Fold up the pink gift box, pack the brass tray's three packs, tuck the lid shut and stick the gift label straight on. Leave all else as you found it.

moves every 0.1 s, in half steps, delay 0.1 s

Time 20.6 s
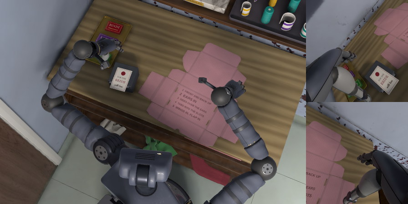C567 R565886420500600500567500574096t515488623i521606624m504606625r487607622l472604602e588863335 L440869459500600500433500426096t515512623i521394624m504394625r487393622l472396602e377878413

hold
B500500497
B500500488
B500500475
R504500497 L504498499 B500500462
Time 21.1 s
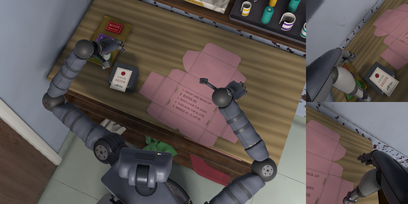C567 R567886418500600500569500573096t515488623i521606624m504606625r487607622l472604602e589863334 L443869460500600500431500427096t515512623i521394624m504394625r487393622l472396602e379878414

B500500451
L504500499 B500500442
R502500498 B500500435
L502500499 B500500430
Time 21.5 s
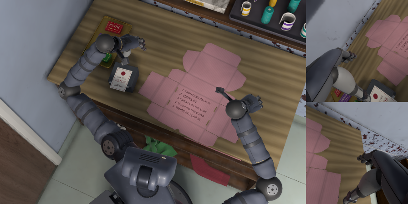C567 R583886401500600500579500561096t515488623i521606624m504606625r487607622l472604602e591863317 L468869462500600500421500439096t515512623i521394624m504394625r487393622l472396602e394878426

B500500426
L501498497 B500500423
B500500423
B500500425
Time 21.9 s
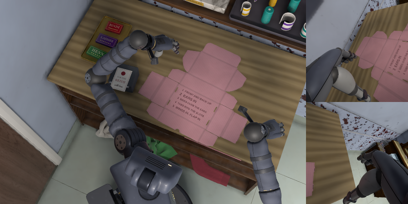C567 R601886373500600500591500542096t515488623i521606624m504606625r487607622l472604602e590863290 L503869459500600500409500458096t515512623i521394624m504394625r487393622l472396602e422878440

B500500430
B500500436
B500500444
L498500501 B500500454
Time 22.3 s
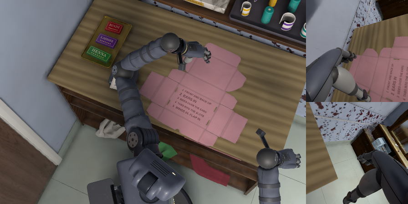C567 R612887345500600500598500522096t515488623i521606624m504606625r487607622l472604602e583863265 L533869449500600500402500478096t515512623i521394624m504394625r487393622l472396602e452878448

B500500465
L497500503 B500500477
R499500504 L496500502 B500500489
L496500502 B496500497
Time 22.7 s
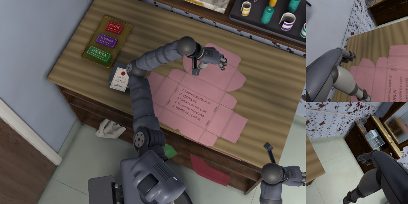C567 R614887331500600500599500513096t515488623i521606624m504606625r487607622l472604602e577863252 L546869442500600500401500487096t515512623i521394624m504394625r487393622l472396602e467878449

B486500500
B474500501
B462500501
B453500500
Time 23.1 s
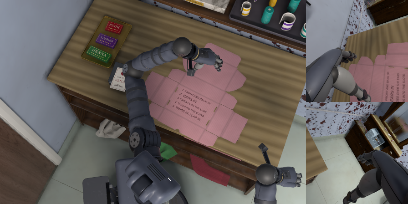C567 R607887331500600500599500513096t515488623i521606624m504606625r487607622l472604602e571863251 L538869442499600500401499487096t515512623i521394624m504394625r487393622l472396602e462878448

B445500500
B439500500
R497498500 B436500500
B436500500
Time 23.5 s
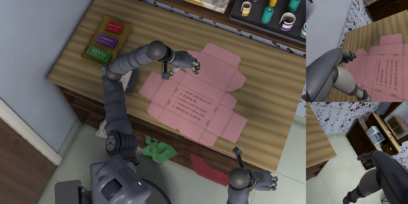C567 R582887328500600500599500513096t515488623i521606624m504606625r487607622l472604602e548863249 L513869439500600500401500487096t515512623i521394624m504394625r487393622l472396602e439878445

B439500500
B443500500
B450500499
B460500499
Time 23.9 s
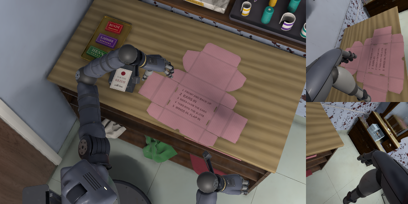C567 R556886325500600500599500513096t515488623i521606624m504606625r487607622l472604602e522863245 L487868435500600500401500487096t515512623i521394624m504394625r487393622l472396602e412878442

B471500500
B482500500
B494500502
B506500509
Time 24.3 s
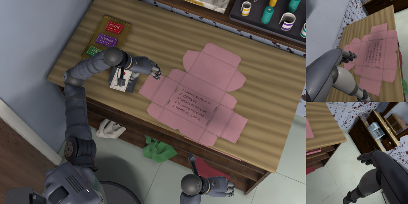C567 R544886323500600500599500513096t515488623i521606624m504606625r487607622l472604602e508863243 L476868434500600500401500488096t515512623i521394624m504394625r487393622l472396602e399878440

B516500522
L503502503 B524501536
R501502504 B531501548
R500500506 B538502557
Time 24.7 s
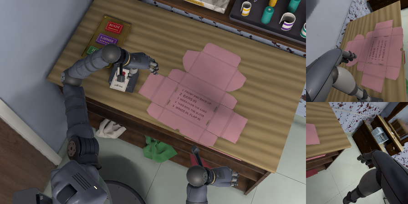C567 R550886335500600500598500520096t515488623i521606624m504606625r487607622l472604602e517863251 L473868440500600500402500480096t515512623i521394624m504394625r487393622l472396602e396878441

B544503565
L501500502 B548503571
L500502503 B549503573
B549503574
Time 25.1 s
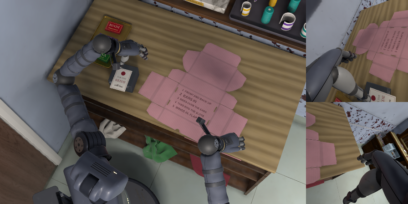C567 R559886369500600500592500540096t515488623i521606624m504606625r487607622l472604602e542863278 L462868456500600500408500461096t515512623i521394624m504394625r487393622l472396602e387878441

B548504573
B545503568
R498500501 B541503559
B534502549
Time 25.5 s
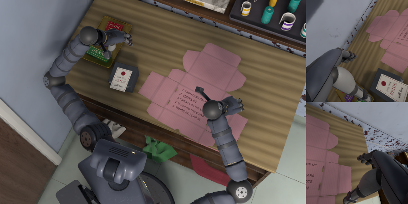C567 R561887407500600500581500558096t515488623i521606624m504606625r487607622l472604602e564863315 L447869471500600500419500442096t515512623i521394624m504394625r487393622l472396602e377878439

R499498496 B527501539
L499498496 B518501526
B509501514
R501498496 L501498496
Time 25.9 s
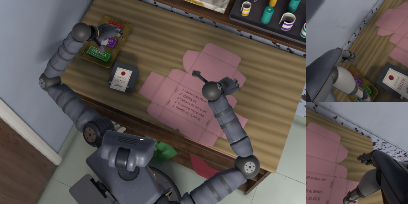C567 R559887425500600500574500567096t515488623i521606624m504606625r487607622l472604602e573863337 L439869477500600500426500433096t515512623i521394624m504394625r487393622l472396602e372878437

L501496496
hold
hold
B500500500
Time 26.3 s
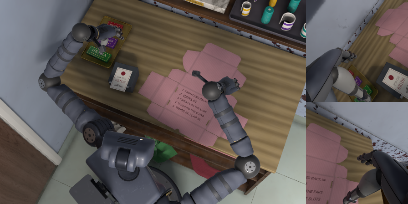C567 R559886424500600500574500567096t515488623i521606624m504606625r487607622l472604602e573863338 L439868476500600500426500433096t515512623i521394624m504394625r487393622l472396602e372878437

R500494500 L500494500
R500482498e500482500 L500482498e500482500
R500466498e500466500 L500466498e500466498
R500452500e500456500 L500454498e500456502
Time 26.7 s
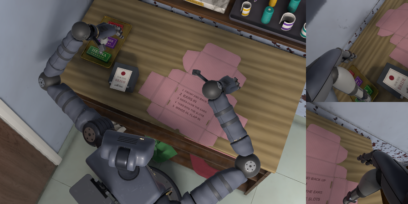C567 R559884425500600500574500567096t515488623i521606624m504606625r487607622l472604602e573861338 L439866476500600500426500433096t515512623i521394624m504394625r487393622l472396602e372876438

R500448500e498452500 L500448500e503454503
R500454500e498456500 L500454500e502456502
R500464500e500464500 L500464500e500464500
R500464500e500464500 L500464500e500464500
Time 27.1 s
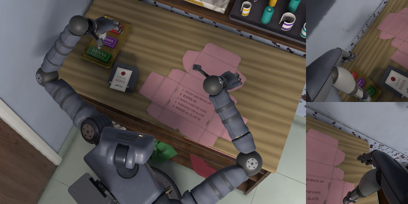C567 R559873425500600500574500567096t515488623i521606624m504606625r487607622l472604602e573851338 L439855476500600500426500433096t515512623i521394624m504394625r487393622l472396602e373866438

R500464500e500464500 L500464500e500464500
R500466498e500466500 L500466498e500466500
R500472498e502470500 L500470498e498470498
R500482500e502478500 L502482500e495476495
